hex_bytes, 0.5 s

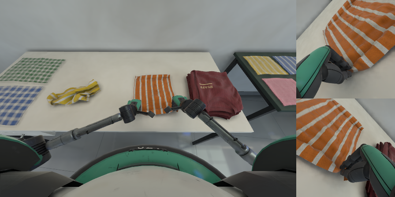R 160 545 282, 0 100 0, -10 0 99, 0, tips 14 39 124, 21 50 126, 2 48 125, -13 47 122, -27 49 109. L -62 575 276, 0 100 1, -10 1 -99, 0, tips 15 -38 125, 21 -51 126, 4 -51 126, -13 -47 122, -28 -49 109. Base. Head 0 54. Camera 1370, 0 84 54, 100 0 0

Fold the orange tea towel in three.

7F989172E7918037DBFFF8008008008008008008008008008008008008008008007ED76D5FE8537FD789FFF7FA7F38067FA8117FD7FF80C7FF800800800800800800800800800800800
